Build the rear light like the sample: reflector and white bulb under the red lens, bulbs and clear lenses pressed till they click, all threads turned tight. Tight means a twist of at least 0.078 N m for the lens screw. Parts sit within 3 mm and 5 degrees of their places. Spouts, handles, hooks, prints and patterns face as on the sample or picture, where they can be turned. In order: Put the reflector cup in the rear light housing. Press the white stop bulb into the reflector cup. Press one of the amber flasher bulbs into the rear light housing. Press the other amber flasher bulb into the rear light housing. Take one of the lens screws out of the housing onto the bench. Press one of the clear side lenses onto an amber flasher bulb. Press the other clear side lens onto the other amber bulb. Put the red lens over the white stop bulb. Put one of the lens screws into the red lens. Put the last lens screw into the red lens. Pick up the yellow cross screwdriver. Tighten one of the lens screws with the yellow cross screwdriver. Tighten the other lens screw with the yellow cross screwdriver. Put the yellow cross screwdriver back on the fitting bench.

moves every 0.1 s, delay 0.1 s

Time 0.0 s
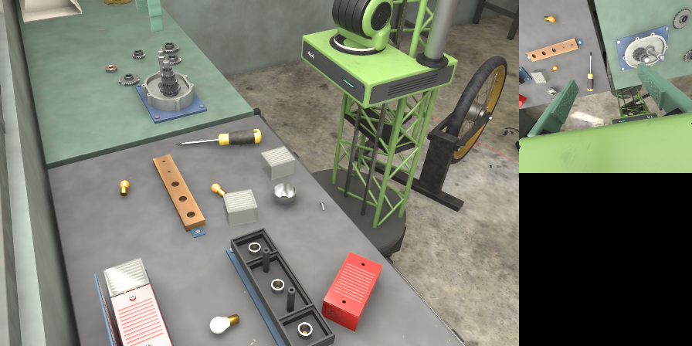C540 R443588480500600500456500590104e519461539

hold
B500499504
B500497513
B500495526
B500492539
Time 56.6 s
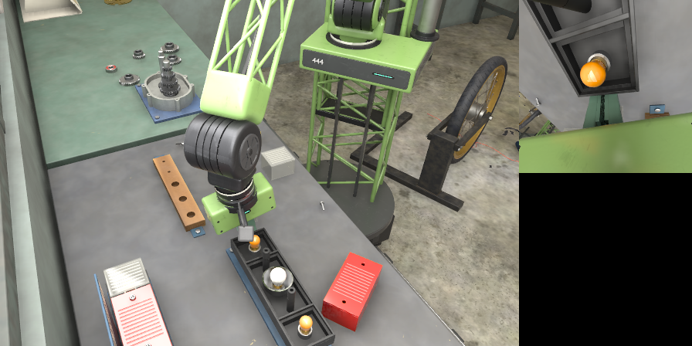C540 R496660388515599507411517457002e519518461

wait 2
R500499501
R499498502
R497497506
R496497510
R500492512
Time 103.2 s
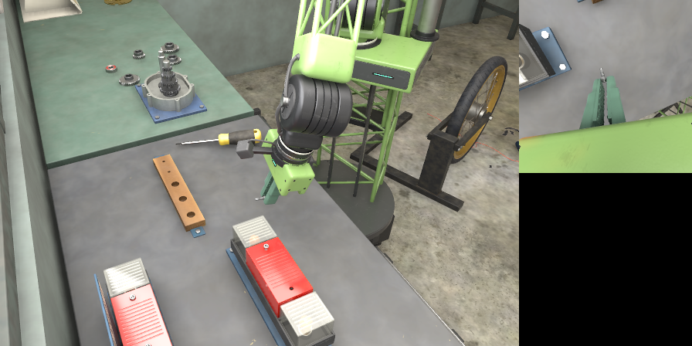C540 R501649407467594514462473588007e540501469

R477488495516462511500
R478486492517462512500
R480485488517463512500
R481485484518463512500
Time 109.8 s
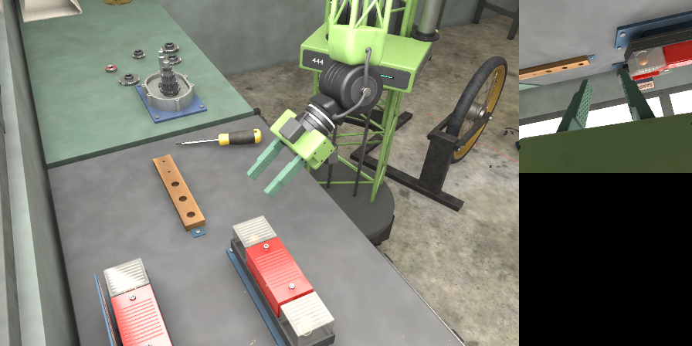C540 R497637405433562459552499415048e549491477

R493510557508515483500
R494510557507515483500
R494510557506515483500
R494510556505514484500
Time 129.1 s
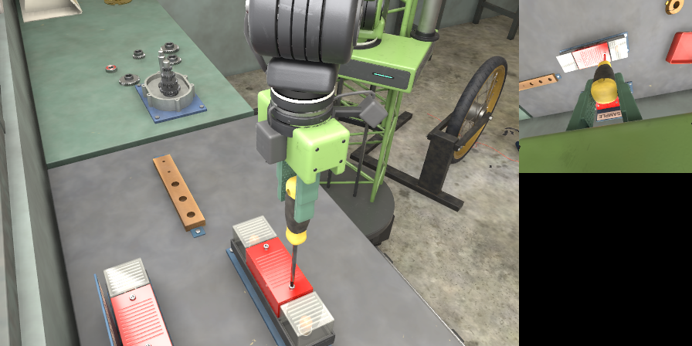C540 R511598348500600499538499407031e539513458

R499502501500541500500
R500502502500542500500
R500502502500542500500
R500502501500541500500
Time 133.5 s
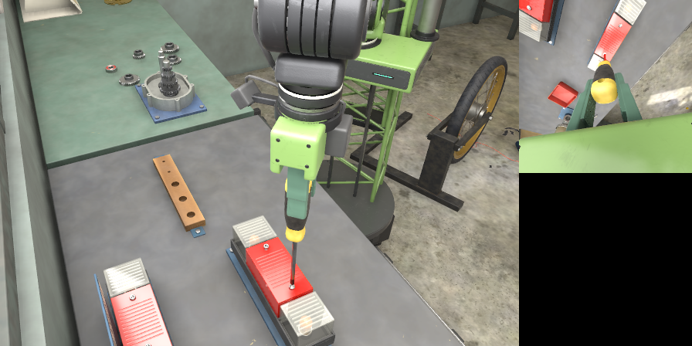C540 R513597349500600500519500598031e540512459

R499499501500460500500
R499499501500461500500
R499500501500461500500
R499500501500460500500
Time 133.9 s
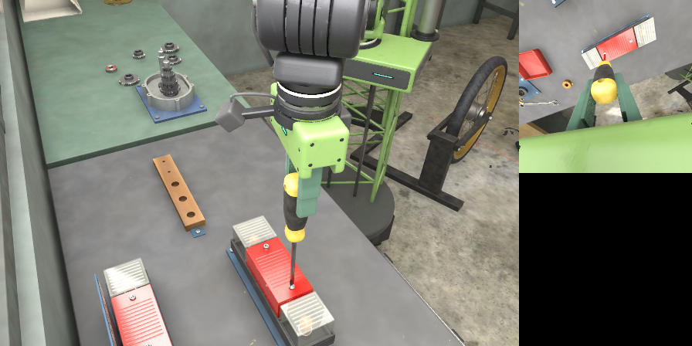C540 R512597349500600500467500594031e540512459

R499500501500460500500
R499500501500460500500
R499500501500460500500
R498500500500461500500
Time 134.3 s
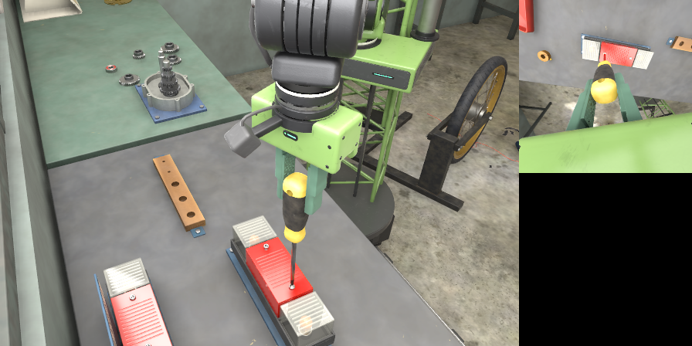C540 R512597350500600500419500558031e540511460

R498500500500461500500
R499500500500460500500
R499499500500460500500
R499500499500461500500
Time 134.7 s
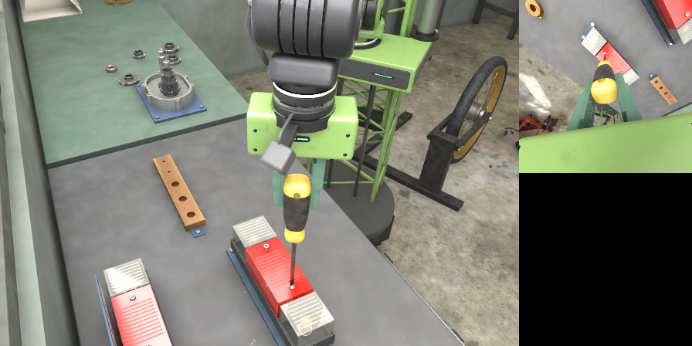C540 R511597350500600500400500502031e540511460

R498501499500461500500
R499500499499460500500
R499499499499460500500
R499499499500461500500
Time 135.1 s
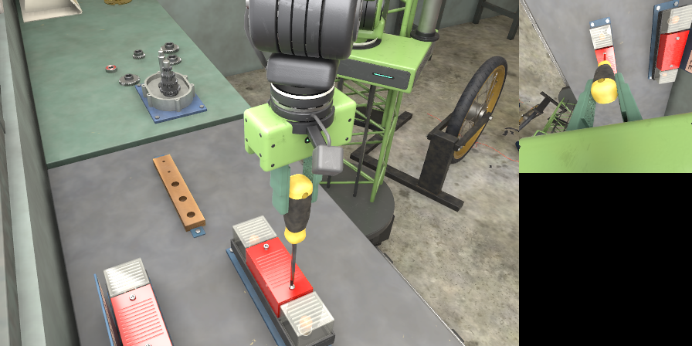C540 R511597349500600500417500445031e539512459

R499500498500461500500
R500500498500460500500
R500499499500460500500
R500500499500463500500
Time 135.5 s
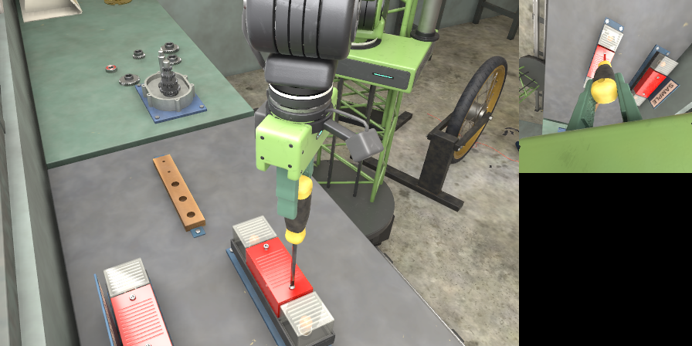C540 R510597349500600500463500407031e539513459

R500503500500477500500
R501506500
hold
R500502500500500500500
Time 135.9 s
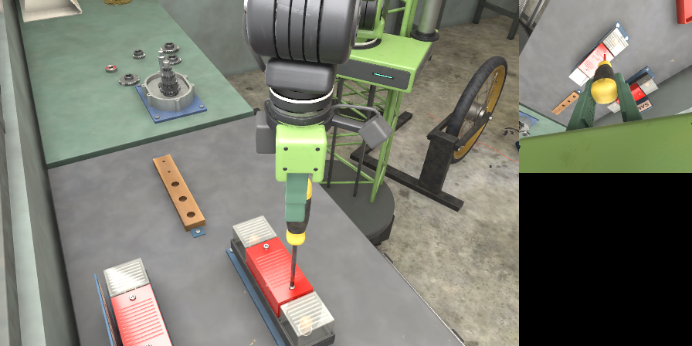C540 R511598348500600500498500400031e539513458

hold
hold
R500502501500517500500
R500502501500534500500
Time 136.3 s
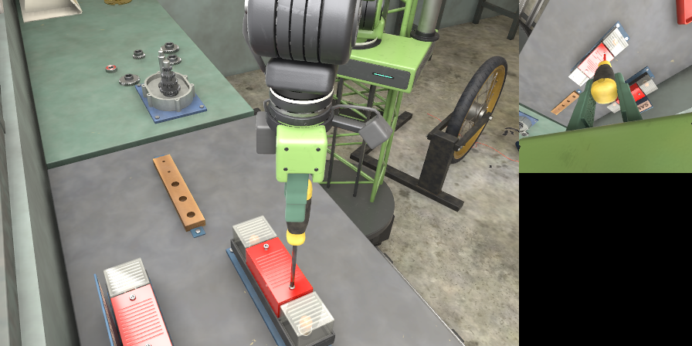C540 R511598349500600500495500400031e539513458

R500502501500540500500
R500502501501541500500
R500502501500541500500
R500502501500541500500
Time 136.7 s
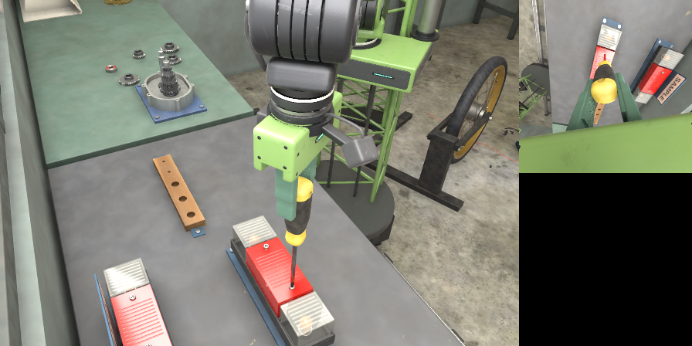C540 R511598349500600500440500420031e539512459

R501502501500541500500
R501502501500540500500
R501502501500540500500
R501502500500541500500
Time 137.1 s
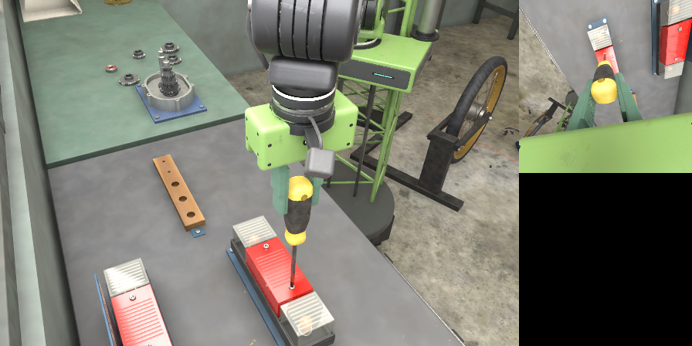C540 R511598350500600499403500475031e539511460

R501502500500541500500
R501502500500540500500
R501502500500540500500
R501502499500540500500
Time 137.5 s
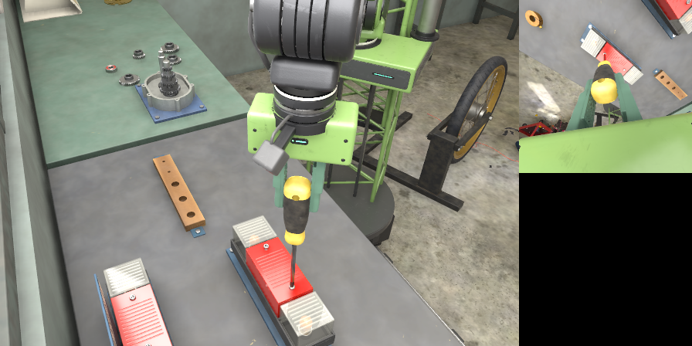C540 R512598350500600500404500528031e540511460

R501502499500540500500
R501502499500541500500
R501502499500541500500
R501502499500540500500
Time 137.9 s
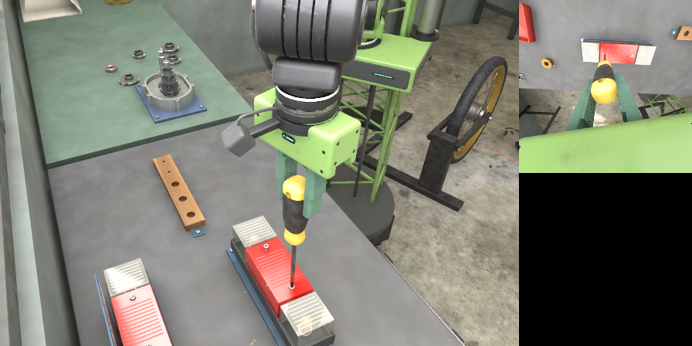C540 R512599350500600500437500578031e540512459

R501502499500540500500
R501502499500540500500
R500502498500540500500
R500502498500541500500
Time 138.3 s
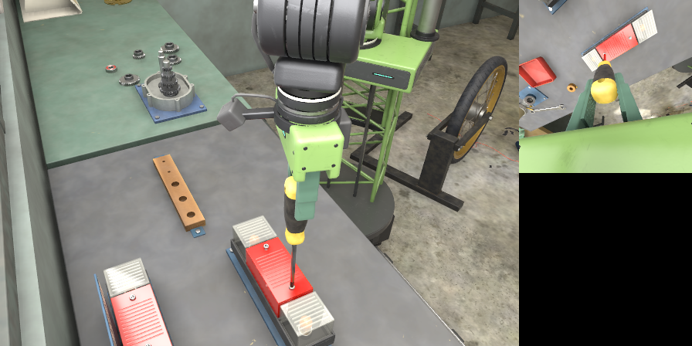C540 R513599349500600500492500600031e540512459

R500502498500541500500
R500502498500540500500
R500502498500540500500
R500502499500540500500
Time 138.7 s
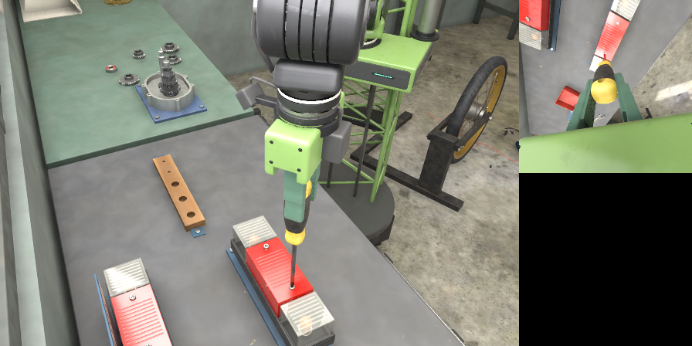C540 R513599348500600500557500582031e540512459

R499502499500540500500
R499502498500540500500
R499502498501541500500
R499502499501541500500
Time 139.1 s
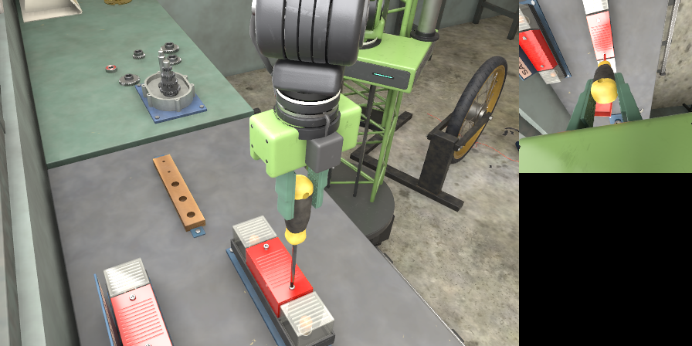C540 R512599348500600500590500543031e540513458

R499501500500539500500
R499499500500527500500
R500497500500510500500
R500496500500488500500
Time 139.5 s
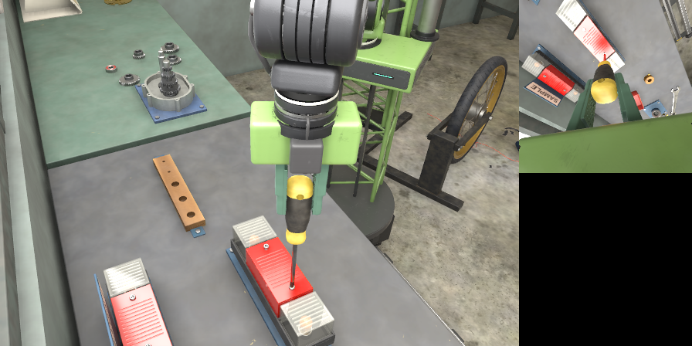C540 R512598348500600500600500498031e540513458

R501497501500470500500
R501499501500462500500
R501500501500461500500
R501499501500461500500
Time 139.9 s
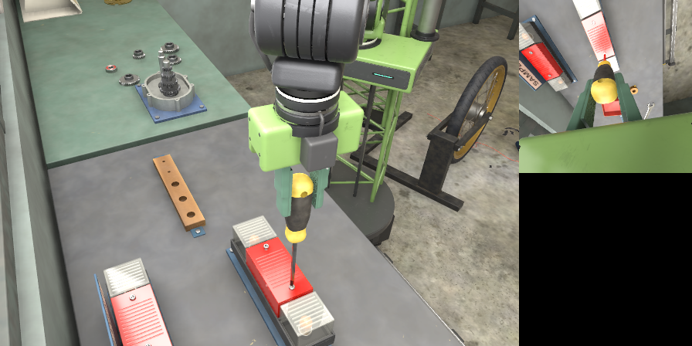C540 R512598348500600500588500547031e540513458

R501500501500460500500
R501500501500460500500
R501499501500461500500
R500500501500461500500
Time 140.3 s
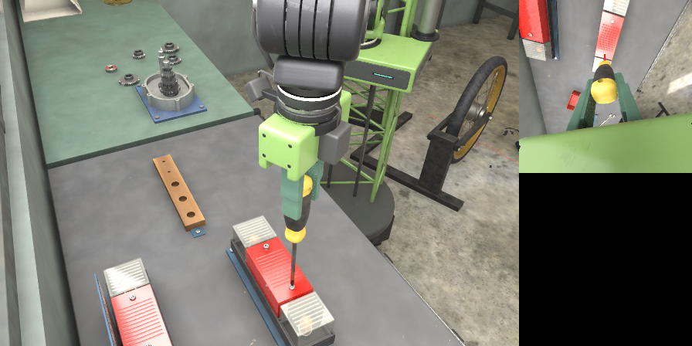C540 R513597349500600500552500585031e540512459

R500500501500460500500
R500500502500460500500
R500499502500461500500
R499500501500461500500
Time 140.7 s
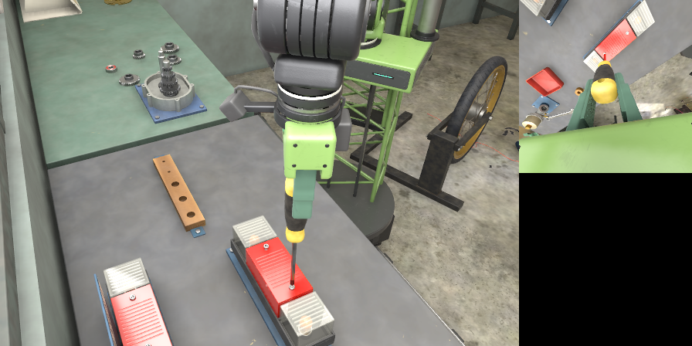C540 R513598349500600500494500600031e540512459

R499500501500460500500
R499500501500460500500
R499499501500460500500
R499500501500461500500
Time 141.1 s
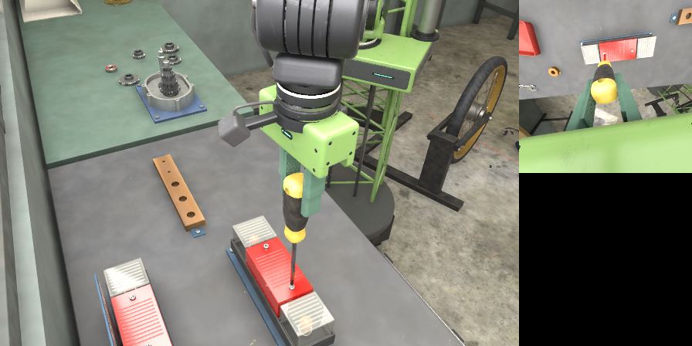C540 R512597350500600500439500579031e540512459

R498500500500461500500
R498500500500460500500
R498501500500460500500
R499500500500461500500
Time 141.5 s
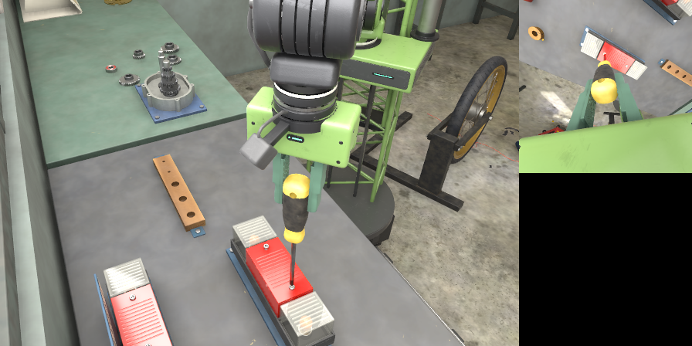C540 R511598350500600500405500530031e540512459

R499499500499461500500
R499500499500460500500
R499500499500460500500
R499501499500460500500
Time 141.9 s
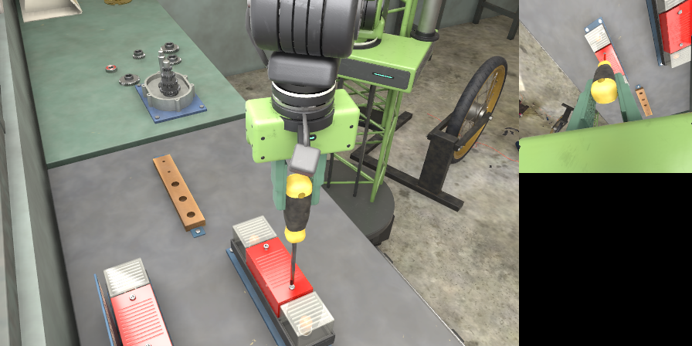C540 R511598349500600500407500463031e539512459

R499499500500461500500
R499499499500461500500
R499500498500460500500
R499499499500460500500
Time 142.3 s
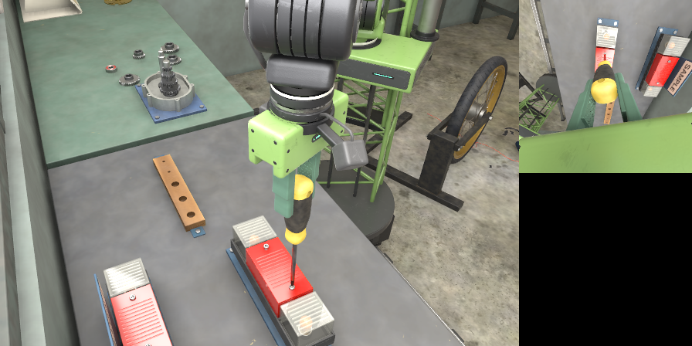C540 R511598349500600500438500422031e539512459

R500499499499460500500
R500500499499461500500
R500502499500471500500
R500505499500487500500
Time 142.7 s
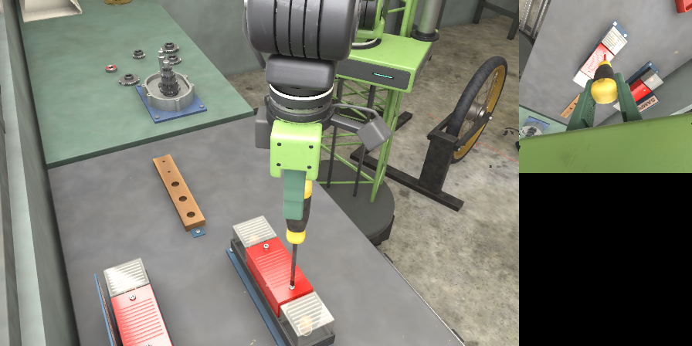C540 R510598349500600500491500400031e539513459

R500506500
hold
hold
hold
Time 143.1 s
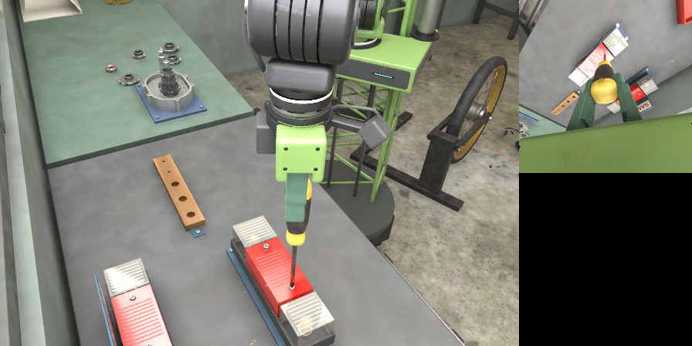C540 R510599349500600499498499400031e539513459

R500502500500503500500
R500502500500517500500
R500502500501532500500
R500502501501539500500
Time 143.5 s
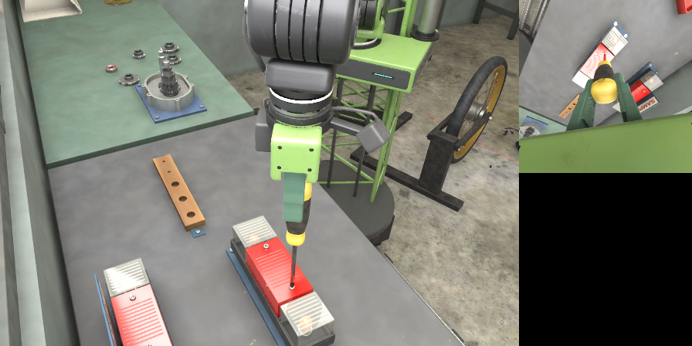C540 R510599349500600500481500402031e539513459

R500502501500541500500
R501502502500541500500
R501502501500541500500
R501502501500540500500
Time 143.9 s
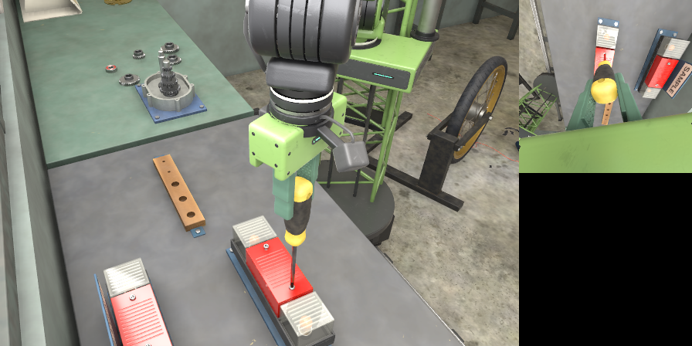C540 R511599349500600500429500430031e539512459

R501502500500540500500
R501502500500541500500
R501502500500541500500
R501502500500540500500
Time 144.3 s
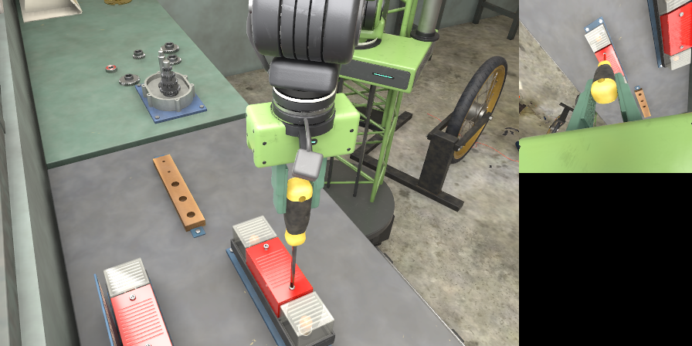C540 R511599350500600500401500483031e539512459

R501502500500540500500
R501502500500541500500
R501502500500541500500
R501502499500540500500
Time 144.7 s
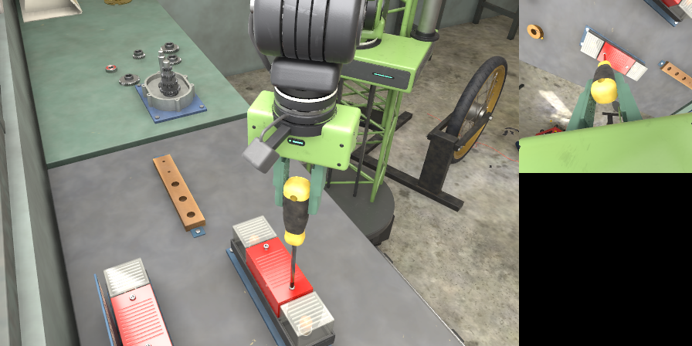C540 R512599350500600500413500549031e540512459

R501502499500540500500
R501502499500540500500
R501502499500541500500
R501502499500541500500
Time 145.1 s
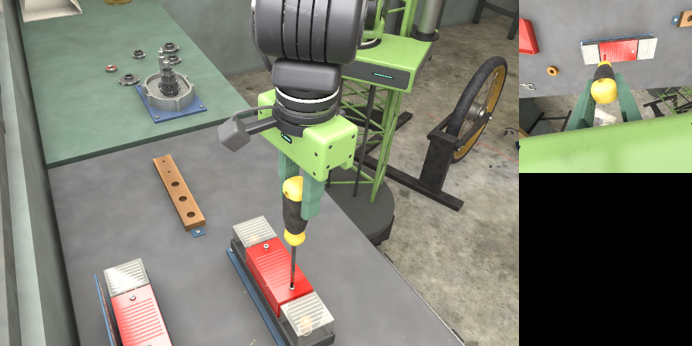C540 R512599350500600500449500586031e540512459

R501502499500540500500
R501502499500540500500
R500502498500540500500
R500502498500540500500
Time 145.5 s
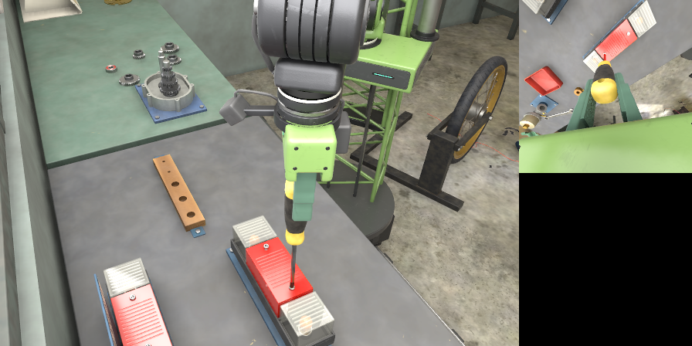C540 R513599349500600499507501600031e540512459

R500502498500540500500
R500502498500541500500
R499502498500541500500
R499502499500540500500
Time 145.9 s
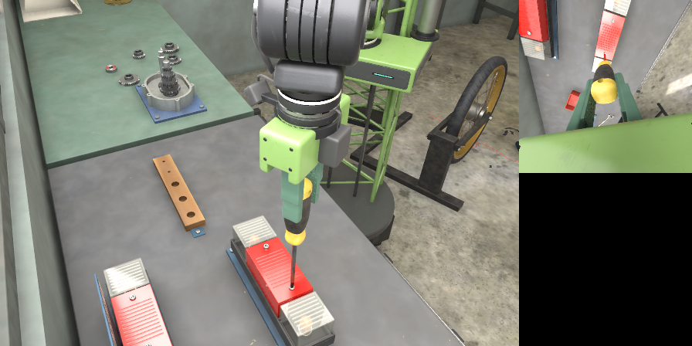C540 R513599348500600500563500578031e540512459

R499502499500540500500
R499502499501540500500
R499502499501540500500
R499501499500539500500
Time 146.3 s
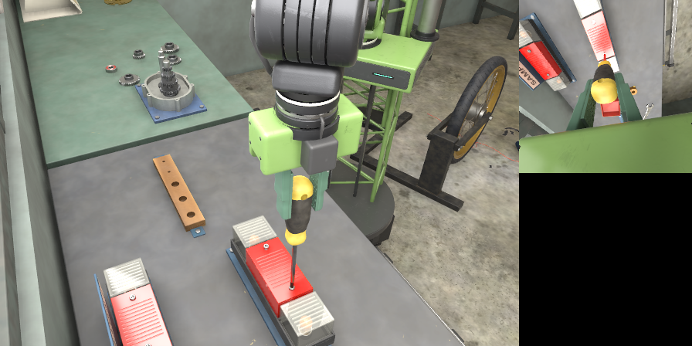C540 R512599348500600500596500529031e540513458

R499499500500527500500
R500497500
R501496500500489500500
R501497500500471500500
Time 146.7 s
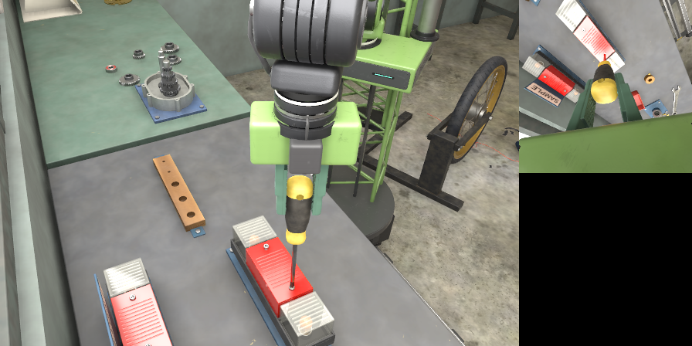C540 R512598348500600500600500501031e540513458

R501499501500462500500
R501500501500460500500
R501499501500460500500
R501500501500461500500
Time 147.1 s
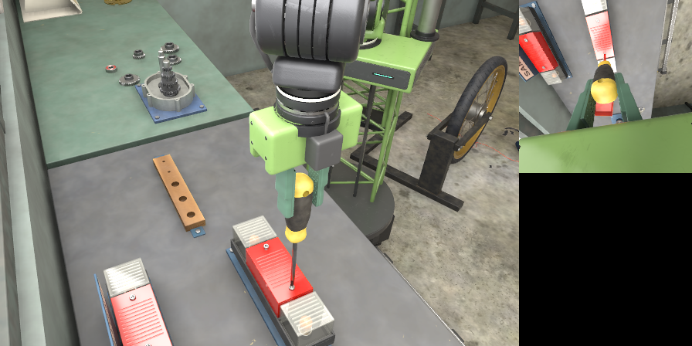C540 R512598348500600500580500560031e540513458

R501500502500461500500
R500499502500460500500
R500500501500460500500
R500500501500461500500
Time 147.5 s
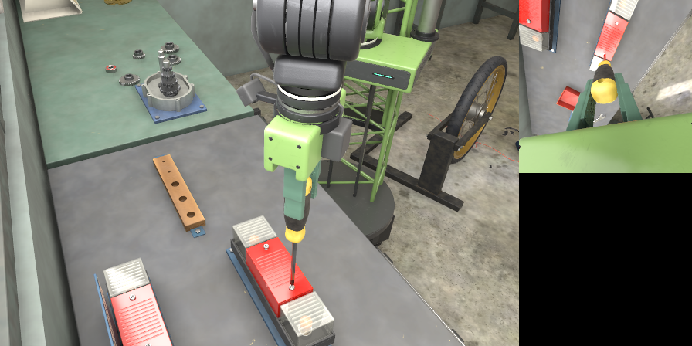C540 R513598349500600500538500592031e540512459

R500499501500461500500
R499500501500460500500
R499501501500460500500
R499500501500460500500
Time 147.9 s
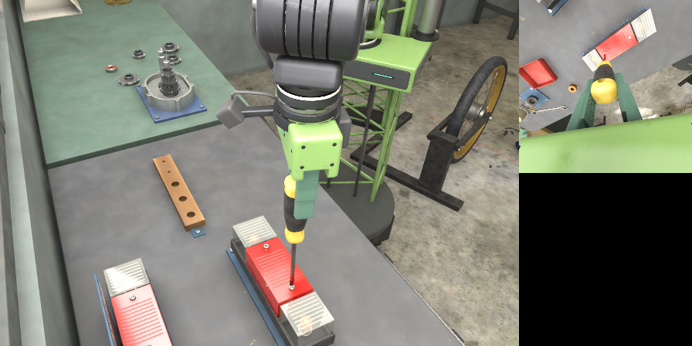C540 R512598349500600500479500598031e540512459

R499499501499461500500
R499500501499461500500
R499500501500460500500
R499500501500460501500
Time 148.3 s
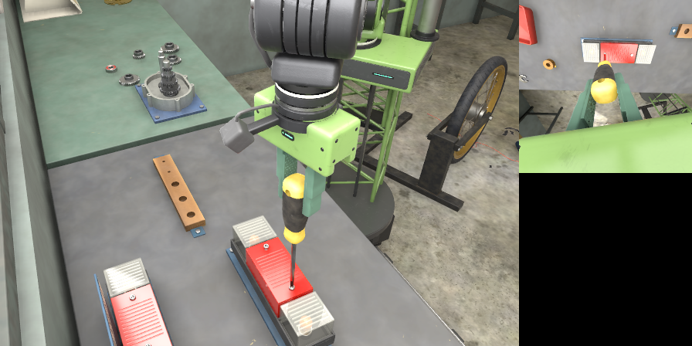C540 R512598350500600500422501563031e540511460

R498500500500461501500
R499499500500461500500
R499501500500460500500
R499501500500460500500
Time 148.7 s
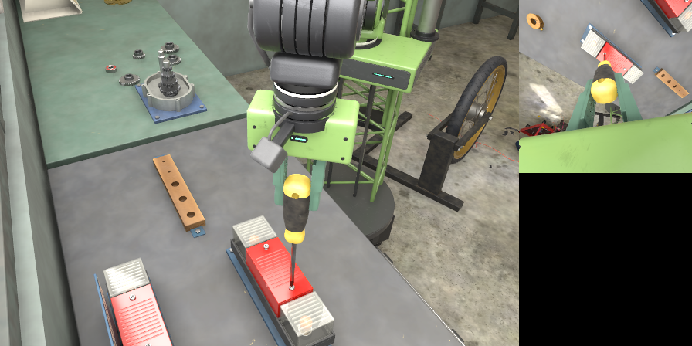C540 R511598350500600500400500508031e540511460

R499499500500460500500
R498500499500461500500
R498500499500461500500
R499499499500460500500
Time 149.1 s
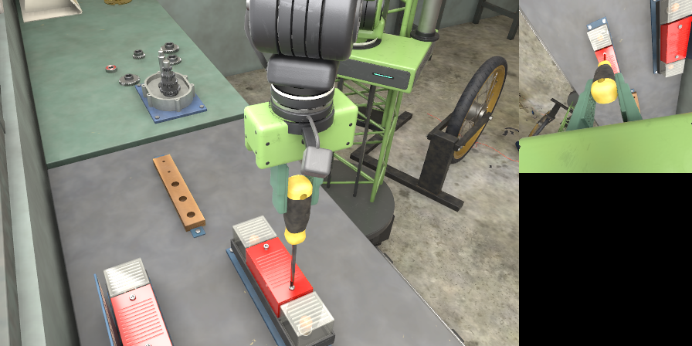C540 R511598350500600500410500457031e539512459

R499500499500460500500
R500500499500460500500
R500499498500461500500
R500499498500461500500
